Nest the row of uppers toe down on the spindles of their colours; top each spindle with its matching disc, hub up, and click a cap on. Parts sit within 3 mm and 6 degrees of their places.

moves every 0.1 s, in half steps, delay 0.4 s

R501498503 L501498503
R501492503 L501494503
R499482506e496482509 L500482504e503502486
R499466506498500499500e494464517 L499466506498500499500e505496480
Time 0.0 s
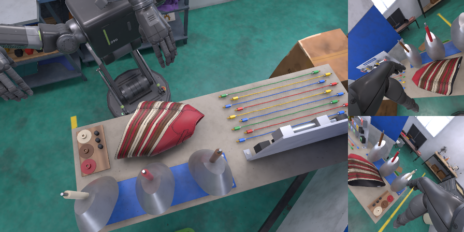C567 R385625334500600500556500417096t515488623i521606624m504606625r487607622l472604602e319628380 L478639366500600500444500583096t515512623i521394624m504394625r487393622l472396602e517615441

R498452508e492448521 L499452506e504486479
R499444506e497438519 L499444506e495478482
R500442504e498436517 L500442504e492474485
R502446501e499438515 L502446501e493472487
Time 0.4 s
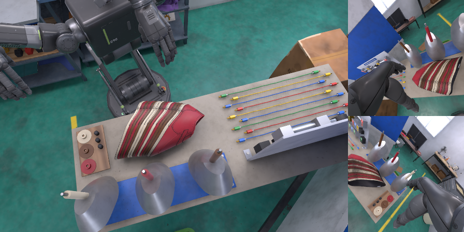C567 R385621335501600500556500417096t515488623i521606624m504606625r487607622l472604602e319624382 L478635366500600500444500583096t515512623i521394624m504394625r487393622l472396602e517614439

R503450499e496444512 L503452499e493470492
R503454499e497446510 L503456499e494468495
R504454502e497448510 L502456501e494468495
R504454502e497448510 L504456502e495470493
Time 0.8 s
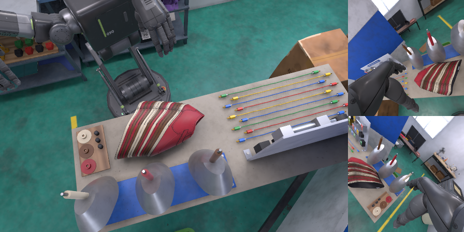C567 R384610336501600500556499417096t515488623i521606624m504606625r487607622l472604602e318611386 L477624367501600499444501583096t515512623i521394624m504394625r487393622l472396602e516609436

R504456500e498450508 L504456502e495470493
R503458499e497452505 L503458499e495472493
R503456499e497452505 L503458499e494472490
R503456499e499450506 L503458499e495474488
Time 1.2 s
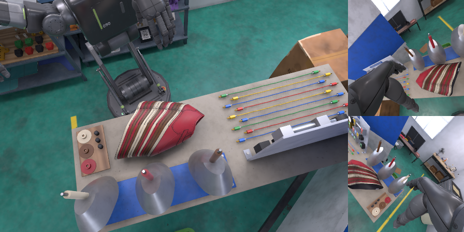C567 R385601335501600500556499417096t515488623i521606624m504606625r487607622l472604602e318601388 L477615366501600499444501583096t515512623i521394624m504394625r487393622l472396602e515603435

R503456499e499450506 L504458500e495474488
R504460500e498452504 L504462500e496478487
R504470500e495460502 L504472500502500501500e499486484
R504484500502500501500e496474500 L503486499e498500481
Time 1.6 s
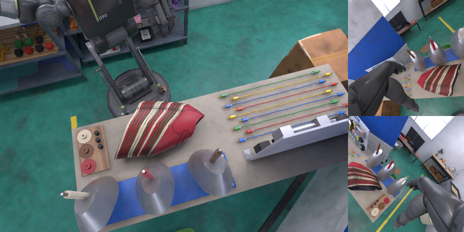C567 R385593335501600500556499417096t515488623i521606624m504606625r487607622l472604602e318591389 L477607366501600499444501583096t515512623i521394624m504394625r487393622l472396602e514598434

Le498508486
hold
hold
hold
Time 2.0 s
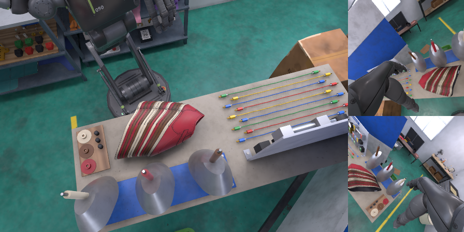C567 R385587335501600500556500417096t515488623i521606624m504606625r487607622l472604602e317582390 L478601366500600500444500583096t515512623i521394624m504394625r487393622l472396602e514595431

hold
B501501498
B507506486
B516514468
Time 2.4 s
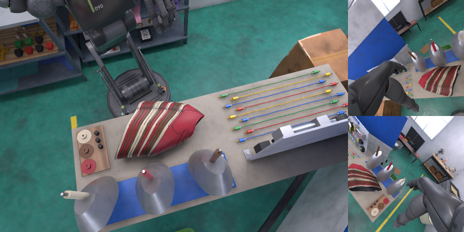C567 R385588334501600501556500417096t515488623i521606624m504606625r487607622l472604602e317582390 L478602365500600500444500583096t515512623i521394624m504394625r487393622l472396602e514596430

B525521452
R517498497499500502500 B530525445
B530525445
B525522453
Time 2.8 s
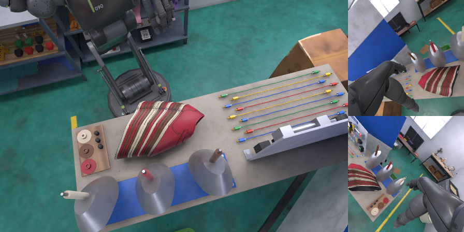C567 R382587336501600500553500415096t515488623i521606624m504606625r487607622l472604602e318582393 L476601362501600500448500585096t515512623i521394624m504394625r487393622l472396602e517596425

B517515467
hold
hold
hold
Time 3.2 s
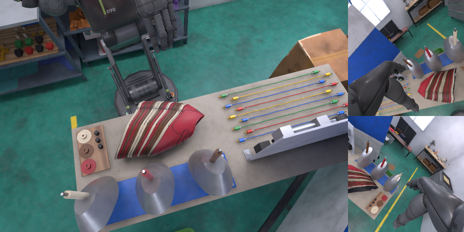C567 R382587337500600500538500408096t515488623i521606624m504606625r487607622l472604602e325582405 L479602348500600500462499592096t515512623i521394624m504394625r487393622l472396602e526596405

hold
hold
hold
L510500498
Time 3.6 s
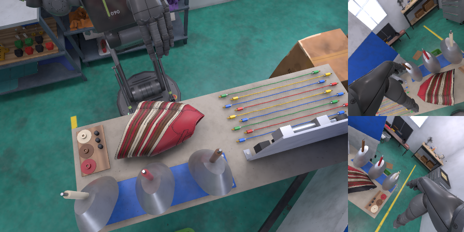C567 R379588338501600500536500407096t515488623i521606624m504606625r487607622l472604602e325583407 L476601347501600500464500593096t515512623i521394624m504394625r487393622l472396602e526595402

hold
hold
hold
hold
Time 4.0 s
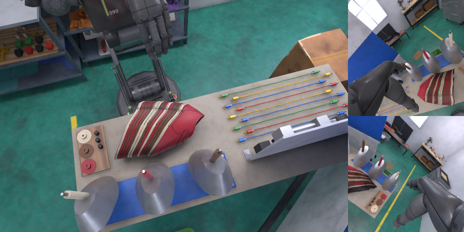C567 R380587337500600500536500407096t515488623i521606624m504606625r487607622l472604602e326582406 L478601347500600500464500593096t515512623i521394624m504394625r487393622l472396602e527596402

hold
Rt500496499i500505498m500502499r500501500
Rt500488495i500514493m500509495r500506497l500502498
Rt499481489i500519488m500515490r500512493l499509494
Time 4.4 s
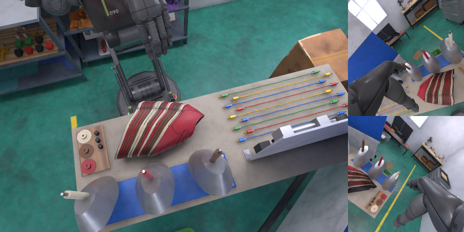C567 R379588337501600500536500407096t515488623i521606624m504606625r487607622l472604602e326583406 L477601347500600500464500593096t515512623i521394624m504394625r487393622l472396602e527596402

Rt501481486i500518486m500516488r500520486l499513490
Rt500486488i500513489m500515488r500515489l497519483
Rt499493493i500507493m500511492
Rt497498497r500506495
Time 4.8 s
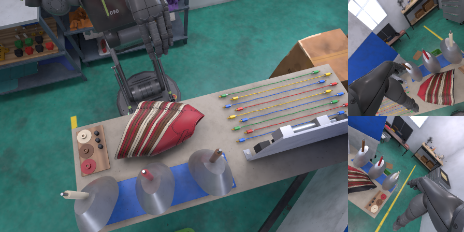C567 R380587337500600500536500407096t515477618i521617619m504614621r487612619l472606601e326582406 L477601347500600500464500593096t515512623i521394624m504394625r487393622l472396602e527596402

Rt498499499i500501498m500502498r500504496l500503496
R504502500504504496500t501503502i500494504m500496503r500497502l502497504 L505504498500500504500
R515518492519520471500t502504505m500494505 L513520487497502523500e537520512
R527536482538540445500t502504504 L527542473496502545500e572540525
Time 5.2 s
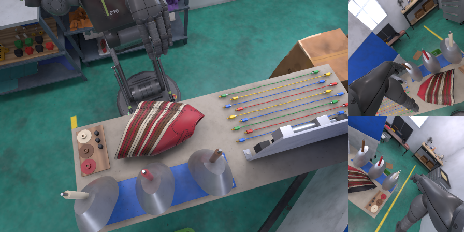C567 R380587337500600500536500407096t514464607i521629608m504629609r487627608l469623586e326582406 L477601347500600500464500593096t515512623i521394624m504394625r487393622l472396602e527596402

R537548476554554428500i500501500m501500500 L547574463497496568500e600580532
R541554471565560423500t500507504i500496503m500498501 L563600460502484581500
R543558472571558424500t500501501i500500501m500499501 L574624463514470585500
R543556472577558427500t500505503i500496502m500497502 L580636470523460579500
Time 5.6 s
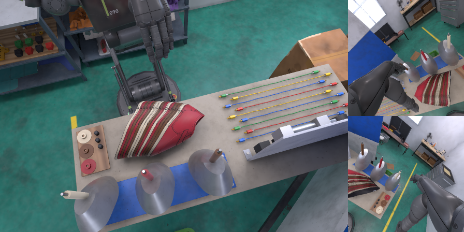C567 R382591336519598511525506403096t515467611i521624612m504625613r487625609l471620589e325585404 L478605344487599499465496594096t515512623i521394624m504394625r487393622l472396602e533599404

R542556474580554428500t500498499i500501499m500500501 L580642482531456569500
R542554478584552430500i500501499 L582644492535456560500
R544554479588550432500m500501499 L583648499537456552500
R547552481590548435500 L583648503535458546500
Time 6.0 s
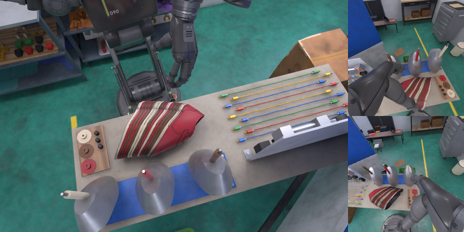C567 R393601331571563532500546411096t515471613i521623613m504624614r487625609l471620590e320594399 L490627337437578498459468585096t515512623i521394624m504394625r487393622l472396602e552625411

R549550482594544437500 L582646510534458539500
R548546484593540439500 L581642513532460534500
R546546483597536439500e487570491 L578646519532462529500
R546544485599534440500e491568491 L575648524531462527500
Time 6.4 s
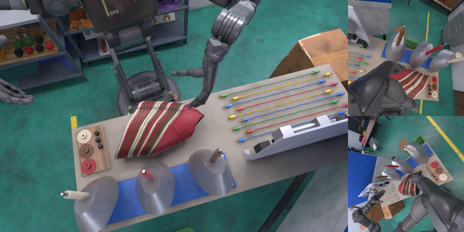C567 R402610326598504522508587452096t515470612i521624612m504624613r487625609l471620590e316608394 L504655335414550491455434560096t515512623i521394624m504394625r487393622l472396602e560647423

R545542486601532441500e495564493 L573646529531462527500
R543540490600532443500e498576495 L566644533531460527500
R538536490602532443500e501582494 L552648539533460532500
R535532493601530445500e501580498 L535644542530460538500
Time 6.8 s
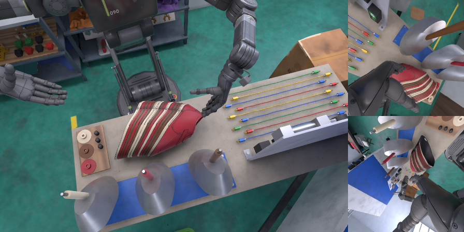C567 R411617321590460484542591508096t515470612i521624612m504624613r487625609l471620590e313622392 L519684337409534477460414531096t515512623i521394624m504394625r487393622l472396602e562660434

R530532495604528444500e506566496 L516630539527464540500
R524528496602528443500e506548496 L502598532521470535500
R520528496603528446500 L497554519512482521500
R514532498604526449500 L498520508
